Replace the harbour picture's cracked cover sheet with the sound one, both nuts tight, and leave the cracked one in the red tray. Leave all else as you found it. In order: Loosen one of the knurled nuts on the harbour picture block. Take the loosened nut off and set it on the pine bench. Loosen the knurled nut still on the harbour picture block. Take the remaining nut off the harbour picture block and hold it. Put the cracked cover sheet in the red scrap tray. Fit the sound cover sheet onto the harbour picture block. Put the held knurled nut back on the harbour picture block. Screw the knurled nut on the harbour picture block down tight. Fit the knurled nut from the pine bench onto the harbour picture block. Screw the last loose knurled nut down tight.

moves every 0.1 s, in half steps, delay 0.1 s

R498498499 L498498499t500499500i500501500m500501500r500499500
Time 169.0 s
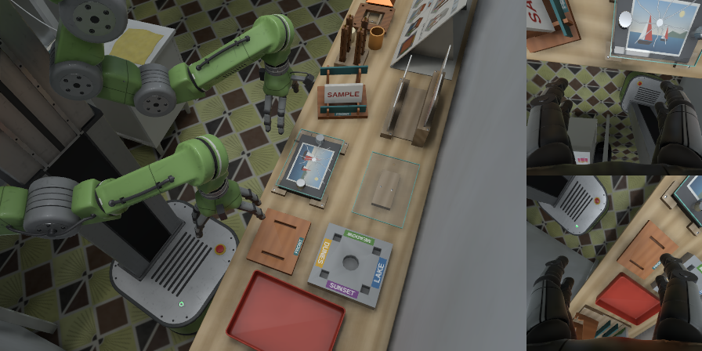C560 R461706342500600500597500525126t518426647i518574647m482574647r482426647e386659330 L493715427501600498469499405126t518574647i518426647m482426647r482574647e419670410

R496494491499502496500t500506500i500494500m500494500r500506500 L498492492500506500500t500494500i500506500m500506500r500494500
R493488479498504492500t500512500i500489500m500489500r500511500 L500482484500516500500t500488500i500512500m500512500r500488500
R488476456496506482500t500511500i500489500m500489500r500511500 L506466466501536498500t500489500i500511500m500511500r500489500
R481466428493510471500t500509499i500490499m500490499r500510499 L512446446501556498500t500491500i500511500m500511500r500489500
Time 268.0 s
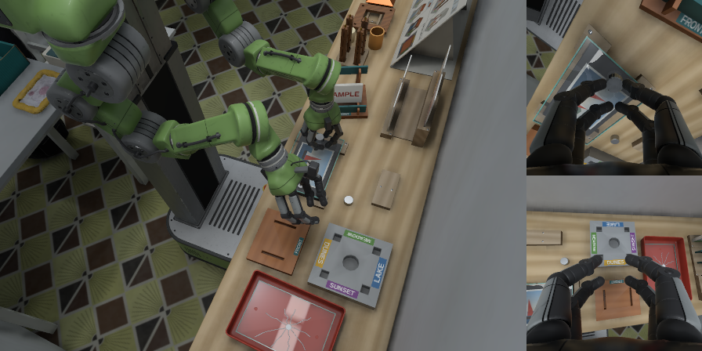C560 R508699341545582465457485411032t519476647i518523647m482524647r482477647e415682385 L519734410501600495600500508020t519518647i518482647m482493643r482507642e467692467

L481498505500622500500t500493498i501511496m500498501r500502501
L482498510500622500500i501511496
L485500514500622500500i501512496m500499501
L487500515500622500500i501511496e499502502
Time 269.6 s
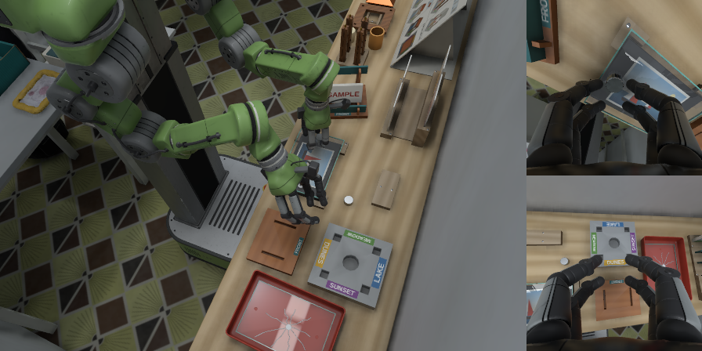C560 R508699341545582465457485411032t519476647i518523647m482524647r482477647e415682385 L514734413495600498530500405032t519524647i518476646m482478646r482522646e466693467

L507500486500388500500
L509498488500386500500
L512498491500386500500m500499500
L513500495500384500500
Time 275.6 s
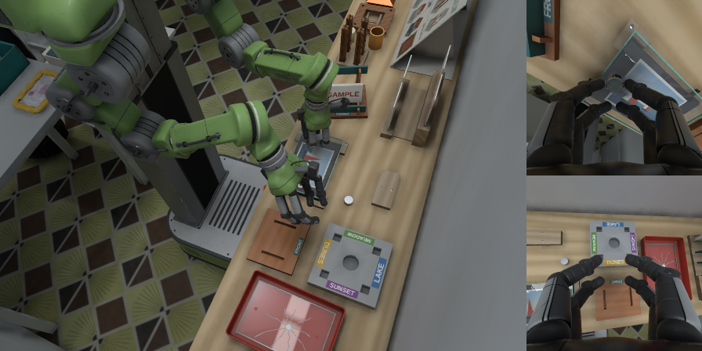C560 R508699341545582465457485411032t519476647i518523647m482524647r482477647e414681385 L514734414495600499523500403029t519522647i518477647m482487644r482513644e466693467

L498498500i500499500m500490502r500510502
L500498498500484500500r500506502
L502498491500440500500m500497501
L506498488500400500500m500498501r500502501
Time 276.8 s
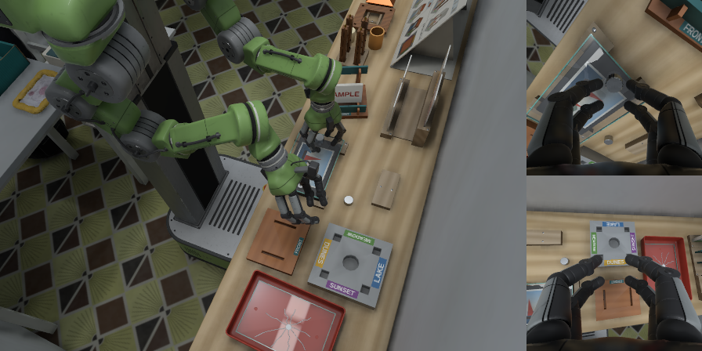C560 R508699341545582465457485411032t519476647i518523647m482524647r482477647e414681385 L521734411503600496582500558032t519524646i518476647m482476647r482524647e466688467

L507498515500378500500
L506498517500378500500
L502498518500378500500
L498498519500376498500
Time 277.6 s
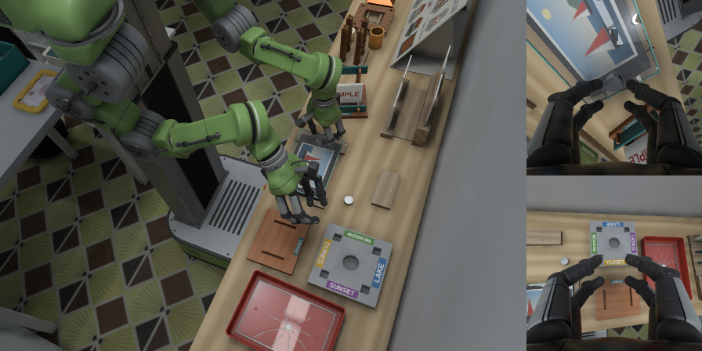C560 R508699341545582465457485411032t519476647i518523647m482524647r482477647e414681385 L521734418504600504426500568032t519524646i518476647m482476647r482524647e464679469

L481498508500378500500
L481498505500376500500e497488503
L480498503500376500500e497500503
L481500498500378500500t500496500i500504500m500504500r500496500e497500503
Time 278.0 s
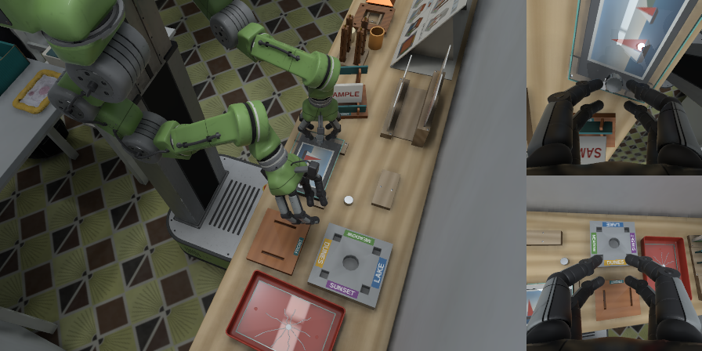C560 R508699341545582464457485411032t519476647i518523647m482524647r482477647e415683385 L517734419499600505401500485032t519524646i518476647m482476647r482524647e464677470

L482500494500378500500t500495500i500505500m500505500r500495500e498498500
L486500491500392500500i500505500m500505500r500494500e498496500
L492500494500436500500t500496500i500505500m500505500r500495500
Lt500495498i500508497m500508497r500492497
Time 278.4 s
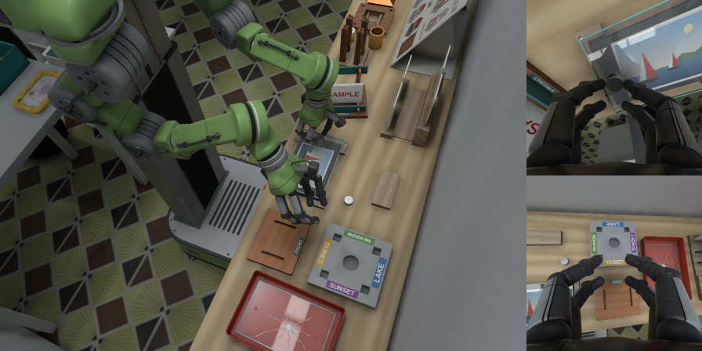C560 R508699341545582464457485411032t519476647i518523647m482524647r482477647e415682385 L515734417496600504435500424023t519519647i518481647m482482647r482518647e463676470

Lt500485493i500523490m500521490r500479490
Lt500476488i500534482m500531483r500469482
L500498502500514500500t500478490i500531484m500522488r500478487
L506496507500556500500m500517492r500483491
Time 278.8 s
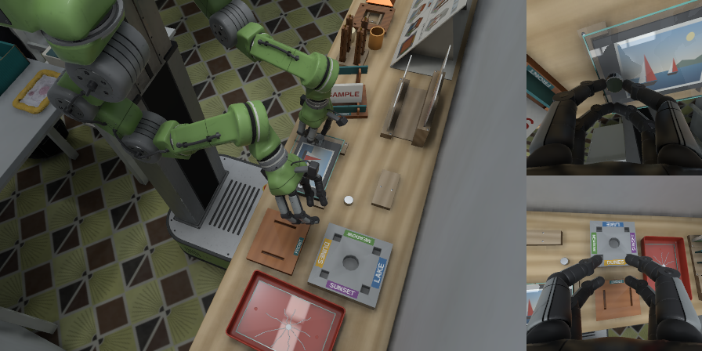C560 R508699341545582464457485411032t519476647i518523647m482524647r482477647e415682385 L515734418496600504434500425018t519517645i518483646m482495641r482505641e463676470

L510498510498596499500t500483493i500525489m500512495r500488495
L514498509498614499500t500485494i500523490m500509496r500490496
L515496505500616500500t499484494i500524489m500511495r500488495
Re500498500 L515498501502616500500t499483493i500526488m500512494r500487493e507526494
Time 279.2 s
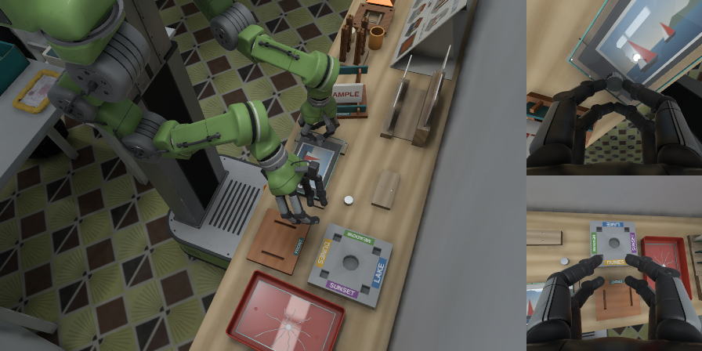C560 R508699341545582465457485411032t519476647i518523647m482524647r482477647e415682385 L518734419499600505400500491019t519517646i518483646m482494642r482506642e464680470

L516498496500616500500t500484493i500524489m500510495r500489494
L513498495500616500500t500486494i500522491m500508496r500491496
L512496491500616500500t500487495i500520492m500507497r500493497
L510498490500618500500i500519492m500506497
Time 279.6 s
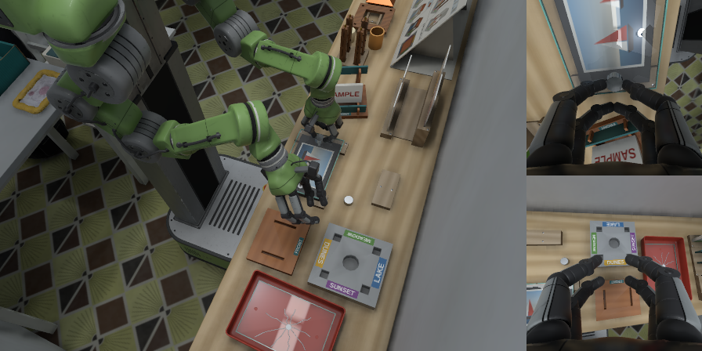C560 R508699341545582465457485411032t519476647i518523647m482524647r482477647e415682385 L521734418503600504427500568019t518517646i518482646m482494642r482506642e465685468

L507498486500618500500t500488496i500518493m500505498r500494498
L503498485500616500500t500489496m500504498r500495498
L499498486500616500500t500490497i500517494m500504499r500496499
L494498485500616500500t500491497i500515495m500502500r500498499
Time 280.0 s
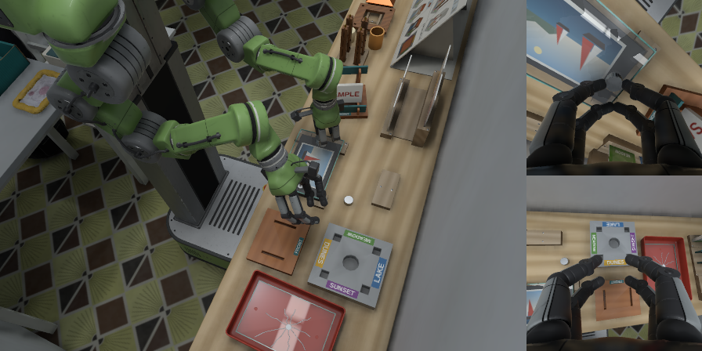C560 R508699341545582465457485411032t519476647i518523647m482524647r482477647e415682385 L523734414505600500503500600020t518517646i518481647m482493642r482506643e466688467

L493498485500616500500t500493497i500514495m500501500r500499499
L489500488500616500500t500494498i500511496m500499500r500501500
L486500491500618500500t500496498i500509497m500496501r500503501
L484498493500618500500r500503501
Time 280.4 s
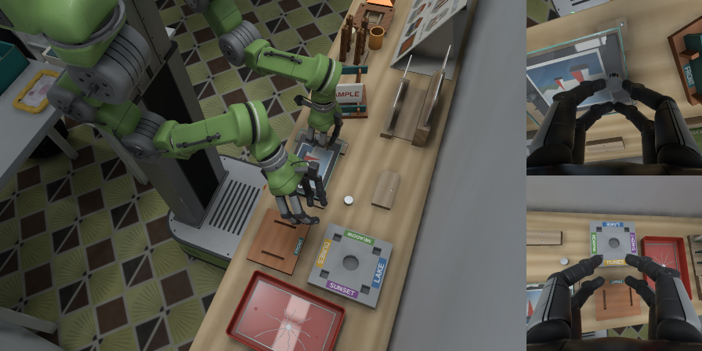C560 R508699341545582465457485411032t519476647i518523647m482524647r482477647e415682385 L521734411504600496577500564021t518518646i518481647m482492643r482508643e467691467

L483498496500616500500m500498501r500502501
L481498498500616500500t500493497i499513495m500503499r500498499
L482498500500616500500t500490496i499517493m500508497r500493497
L482500504500616500500t500488496i499518493m500509496r500491496
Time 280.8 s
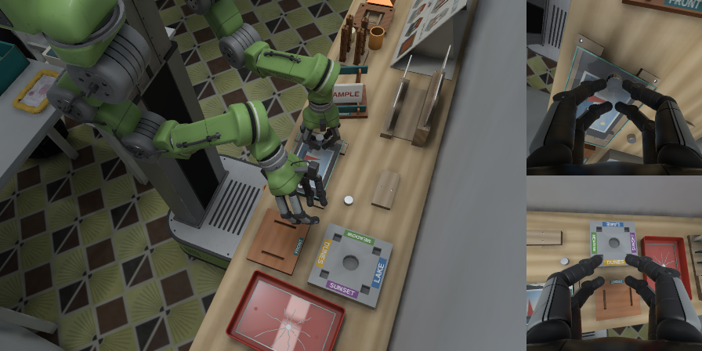C560 R508699341545582465457485411032t519476647i518523647m482524647r482477647e415682385 L518734410500600494599500485019t519518646i518482646m482493643r482507643e466693467

L481500508500618500500i499517493m500506497r500494497
L484498512502618500500i499517494m500505498
L486498511500606500500i499515495m500504499r500496499e499494502
Re496496501 L490498509500574502500t499490497i499512496m500502500r500498500e497486503
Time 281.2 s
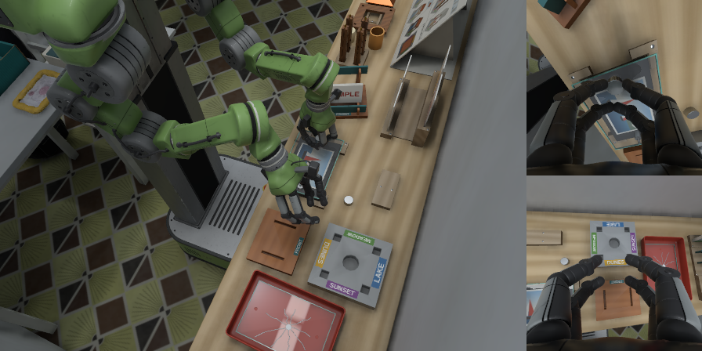C560 R508699341545582465457485411032t519476647i518523647m482524647r482477647e414682385 L515734412496600497556500417017t520517646i518484646m482493643r482506642e466694467

L491500504500540502500t499492497i500510497m500501500r500499500e497492503
L494500501500516500500t499493498i500507498m500498501r500501501e498500500
Lt499495498i500505499m500496501r500504501
Lt499496499i500503499m500495502r500505502
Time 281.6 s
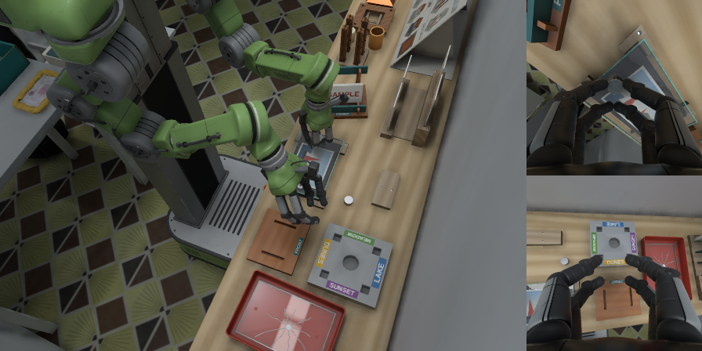C560 R508699341545582465457485411032t519476647i518523647m482524647r482477647e414682385 L515734413495600498540500408019t520518647i518483646m482491644r482508644e466693467

Li500502499m500495502r500505502
L496502501500504500500i500503499m500497501r500503501
L495502503500522500500
L493500506500532500500t499497499i500502500
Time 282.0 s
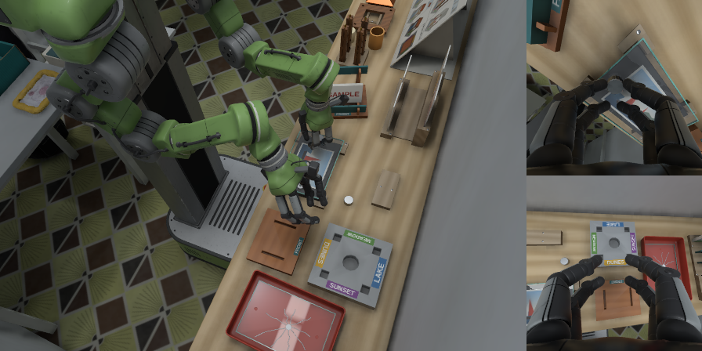C560 R508699341545582465457485411032t519476647i518523647m482524647r482477647e414682385 L514734413495600498533500406020t519519647i518483646m482487646r482512645e466693467

L495500503500522500500t500499500i500501500m500501500r500499500
L495502503500508500500t500501500i500499500m500500499r500499500
Lt500501500i500499500m500499500r500501500
Lt500502500i500498500m500497500r500503500
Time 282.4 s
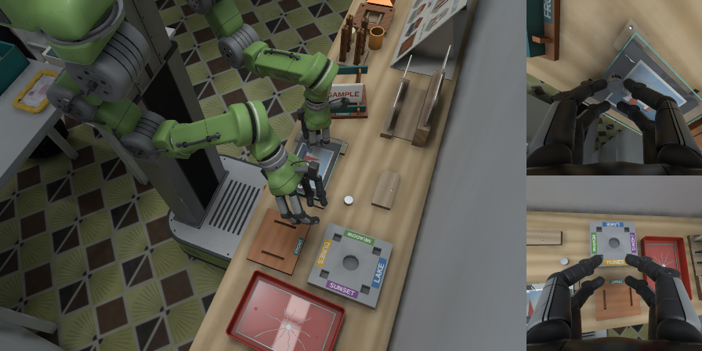C560 R508699341545582465457485411032t519476647i518523647m482524647r482477647e414682385 L514734414496600499523500403023t519521648i518482647m482487645r482512645e466694468

Lt500502500i500497500m500496501r500504500
L500498500t500505499i500494500m500492501r500509501
Lt499504499i500496500m500492501r500509501
Lt499501500
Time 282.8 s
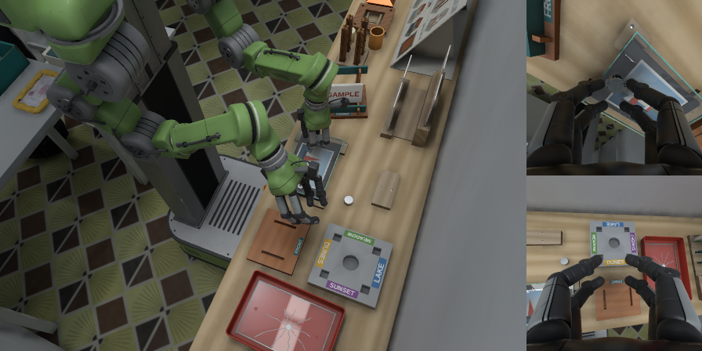C560 R508699341545582465457485411032t519476647i518523647m482524647r482477647e414682385 L514734414495600499523500403033t519526647i518477647m482480646r482520646e466694467

Lt499499500i500499500
R501500506502500501500 L498494500t500498500m500498500r500502500
R507502515505500505500 L498488500
R521506528511500514500 L499470502
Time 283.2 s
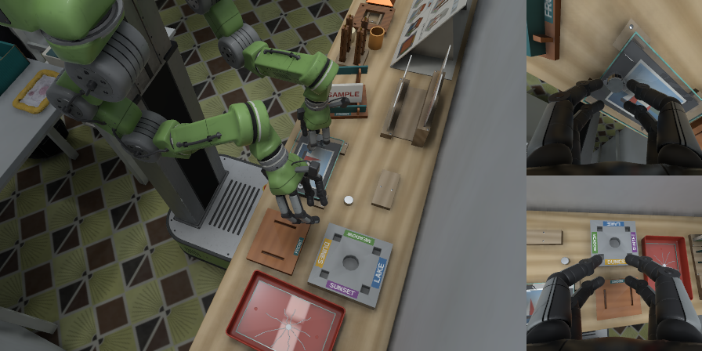C560 R509699342544583466457486411032t519476647i518523647m482524647r482477647e416681385 L514733413495600499524500403032t519524647i518476647m482477646r482523646e466693467

R537510543518500525500 L500448502
R550514558524500533500 L506426509501496498500
R559518570529500538500 L514412517503488493500
R561528576532500540500 L530408532503476485500
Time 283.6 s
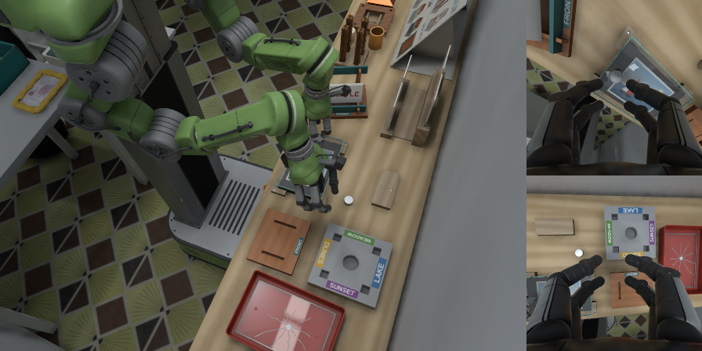C560 R518703354523595480460491409032t519476647i518523647m482524647r482477647e435674380 L515719415498600499527500404032t519524647i518476647m482476646r482524646e466684467

R558540573529500538500e614466488 L544414547502462475500
R547560561526500533500 L560432562500450465500
R536576547520500524500 L570450574497442460500
R521584528514500515500 L576466581492436457500e479520523
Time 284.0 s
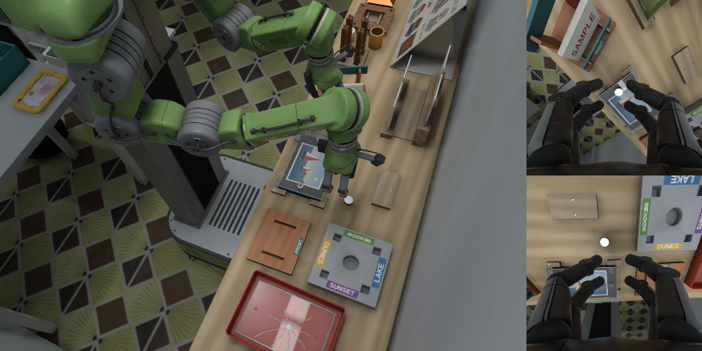C560 R528715367499600498461498408032t519476647i518523647m482524647r482477647e455670379 L528704427520598501556489418032t519524647i518476647m482476646r482524646e464681470

R509582514508500506500e516522496 L579476584487436454500e469518528
R501566506 L576484581485442452500
R497544503501500498500 L566486573482448457500
R498522499 L551488554484460465500
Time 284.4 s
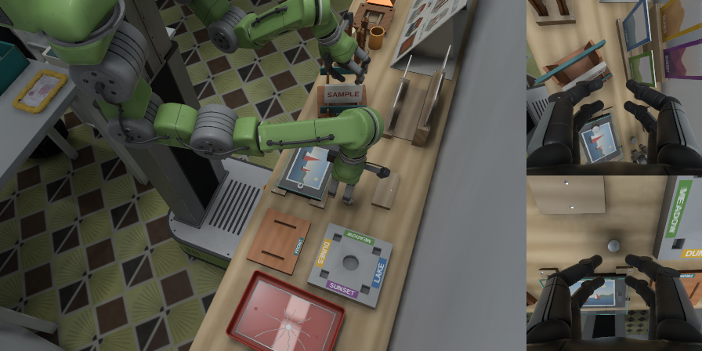C560 R530729370495600502461500408032t519476647i518523647m482524647r482477647e457674379 L545700444548588505578460451032t519524647i518476647m482476646r482524646e459686474

Re498518499 L535494535490474476500e491514506
Re500512500 L519498518495488487500e493512504
L506498507499496494500
hold
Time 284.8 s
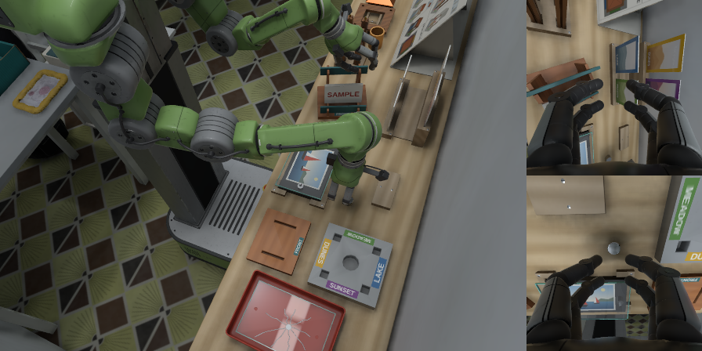C560 R530730369495600502461500408032t519476647i518523647m482524647r482477647e457676378 L550699449556582507578450463032t519524647i518476647m482476646r482524646e457689475

hold
hold
R498508500
R498520500
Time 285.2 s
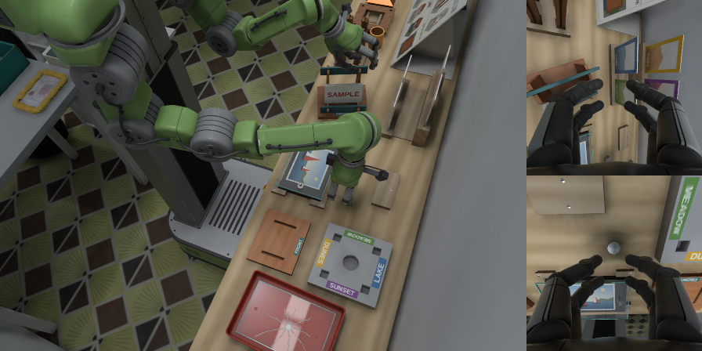C560 R530731369495600502461500408032t519476647i518523647m482524647r482477647e457676378 L550699449557582507578449462032t519524647i518476647m482476646r482524646e457689475

R500534500
R498544500
R498542500
R498534500t500503500i500497500m500497500r500503500
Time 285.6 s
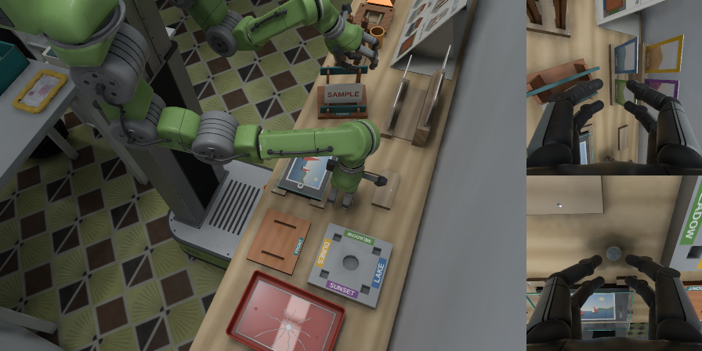C560 R530739369495600502460500408032t519476647i518523647m482524647r482477647e457679379 L550699449557582507578450462032t519524647i518476647m482476646r482524646e457689475

R498522500t500505500i500495500m500495500r500505500
R498514500t500505500i500495500m500495500r500505500
R498506500t500505500i500495500m500495500r500505500
Rt500507498i500490497m500490497r500510497
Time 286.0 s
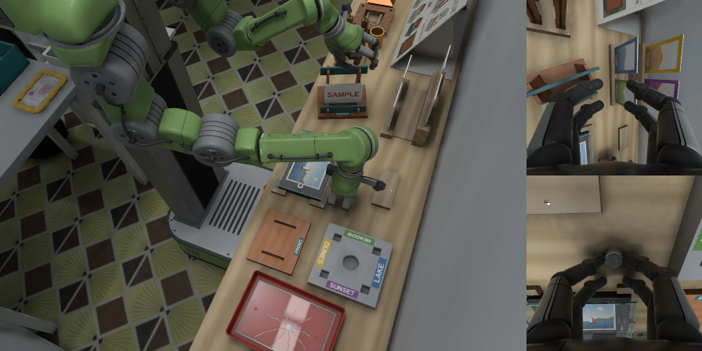C560 R530743369495600502461500408022t519481647i518519647m482519647r482482647e457681379 L550699449557582507578449462032t519524647i518476647m482476646r482524646e457689475

Rt500516493i500476490m500477490r500523490
Rt500523488i500466482m500469483r500530483
Rt500518492i500474487m500483491r500516491
R498490500t500514494i500478490m500491496r500509496
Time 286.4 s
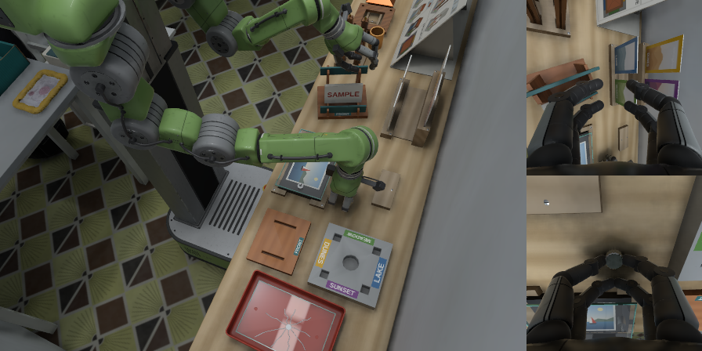C560 R530743369495600502461500408017t519484646i518517646m482505642r482495641e456681379 L550699449557582507578450462032t519524647i518476647m482476646r482524646e457689475

R498480500t500512495i500480491m500493497r500507497
R498464500i500481492m500494497r500506497
R494452499500498500500t500511496i500482493r500505498
R481446505500494498500i500483493m500495498
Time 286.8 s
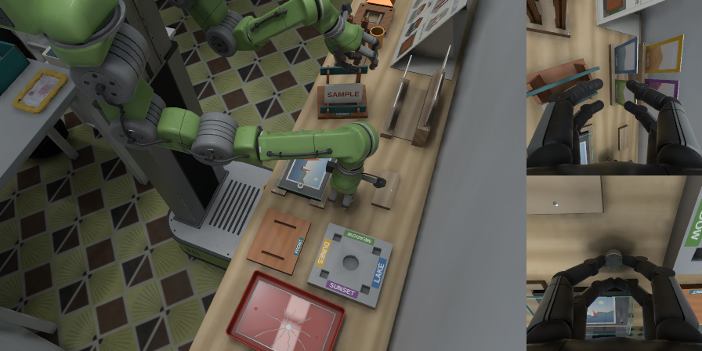C560 R530736369496600502461500408018t519483646i518517646m482506642r482494642e456679379 L550699449557582507578450462032t519524647i518476647m482476646r482524646e457689475

R460452511499486496500
R431466520497474497500i500484494r500505498
R406480528498464499500t500511496i500485494m500496498r500504498
R394492531499456502500t500510496m500497498
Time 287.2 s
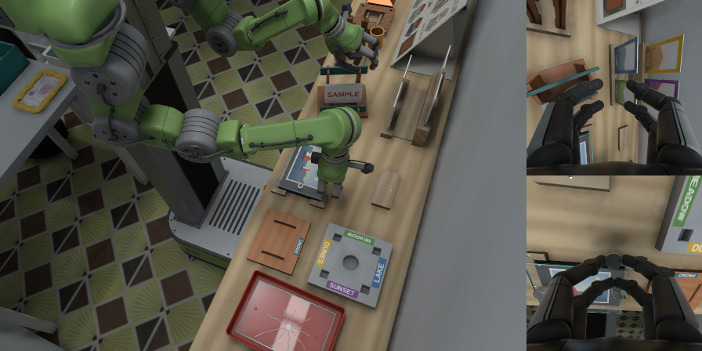C560 R517728373499600500477500403018t519483646i518517646m482506642r482494642e442678381 L550699449557582507578450462032t519524647i518476647m482476646r482524646e457689475

R398502530501456506500i500486494r500503498
R419510523502464508500m500497499r500503499
R442514515501474506500i500485494m500496498
R467514510501486504500t500512495i500483493m500494497r500505497
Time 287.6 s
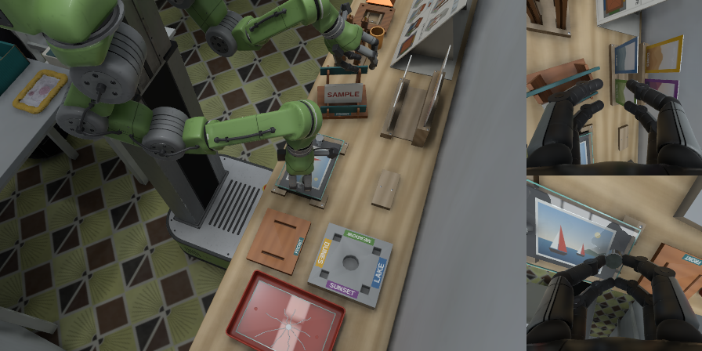C560 R500729378497600500503500400018t519483646i518517646m482507642r482494642e426677383 L550699449557582507578449462032t519524647i518476647m482476646r482524646e457689475

R487512505501494504500r500506497 L500500500
hold
Rt500512495i500482492m500494497
Rt500513495i500481492m500493497r500507497
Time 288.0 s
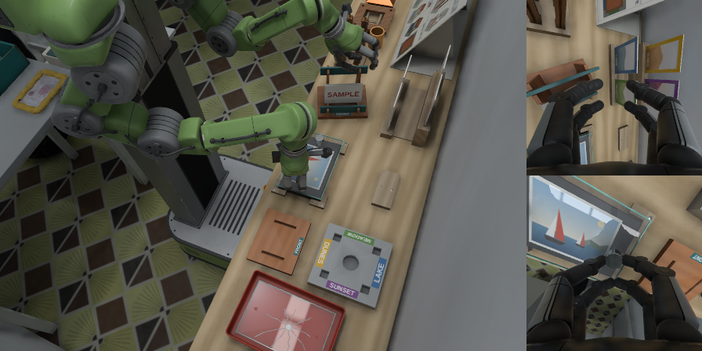C560 R498731379495600500506500400018t519483646i518517646m482506642r482494642e425678383 L550699449557582507578450462032t519524647i518476647m482476646r482524646e458689475

hold
hold
R497502497
R496506493
R497510495
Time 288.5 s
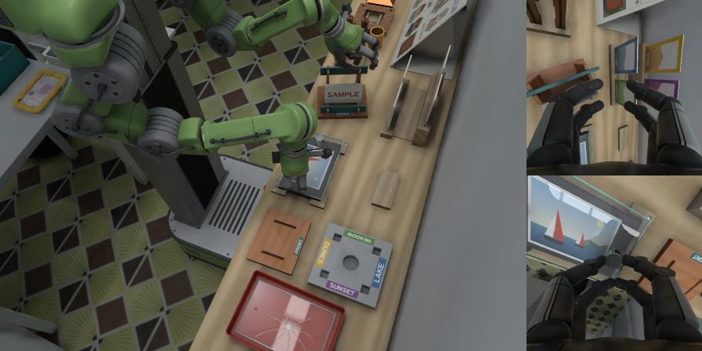C560 R498732378495600500506500400018t519483646i518517646m482506642r482494642e425678383 L550699449557582507578450462032t519524647i518476647m482476646r482524646e457689475

R498510499t500512495i500482493r500506497
R498510500
R498508500
hold
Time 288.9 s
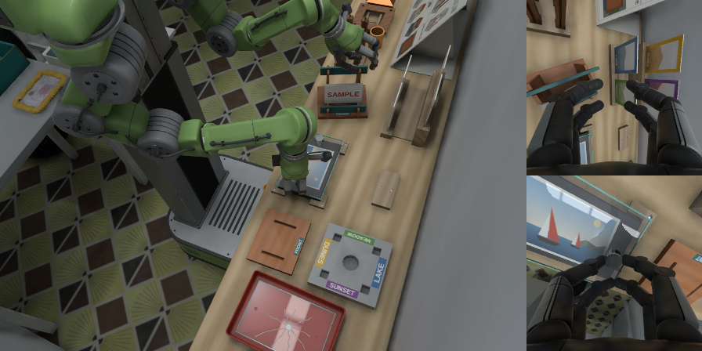C560 R498734378495600500506500400018t519483646i518517646m482506642r482494642e425679383 L550699449557582507578450462032t519524647i518476647m482476646r482524646e457689475

R498500500500508498500
R500500508500550498500
R501500514500594500500
R504500516500616500500
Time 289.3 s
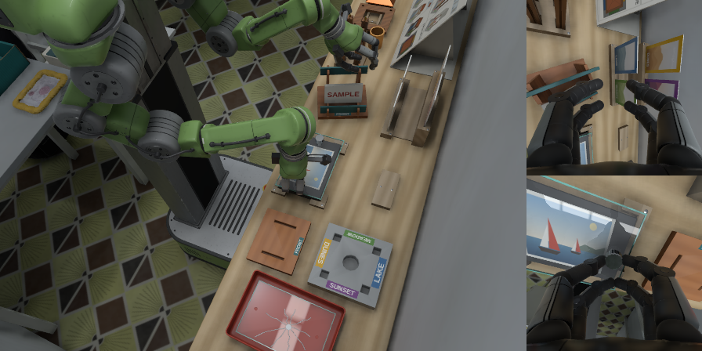C560 R498734379496600502472500404018t518483646i518517646m482506642r482494642e425681383 L550699449557582507578449462032t519524647i518476647m482476646r482524646e457689475

R507500515500622500500
R511500514500622500500
R514498509500622500500t500514495m500492497r500507497
R516498507500622500500
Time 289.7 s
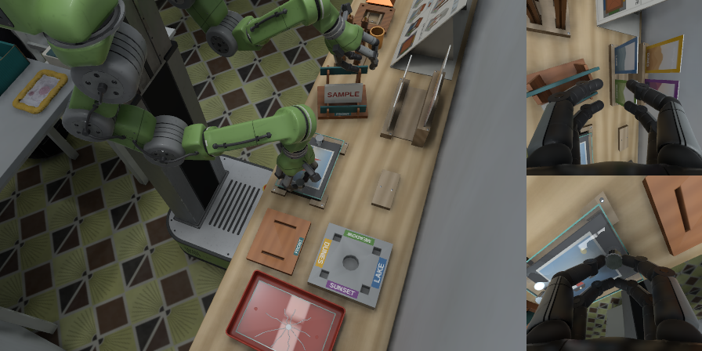C560 R501734382498600504408500461018t518483646i518517646m482506642r482494642e426686383 L550699449557582507578449462032t519524647i518476647m482476646r482524646e458689475

R517500502500624500500
R516500498502622500500t500513495m500494497
R515498494502622500500t500511496i500484494m500495498r500505498
R512498491500622500500t500510496i500485494m500497498r500504498
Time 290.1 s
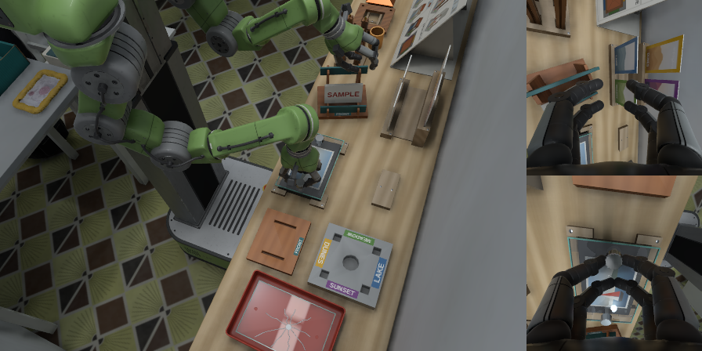C560 R505734382503600505412500547018t518483646i518517646m482506642r482494642e429691383 L550699449557582507578450462032t519524647i518476647m482476646r482524646e458689475

R511500487500622500500t500509496i500486495m500498499r500503499
R509500486500622500500i500487495m500498499r500502499
R504498483500622500500m500498499
R500498482500622500500t501510496i500485494m500496498r500504498
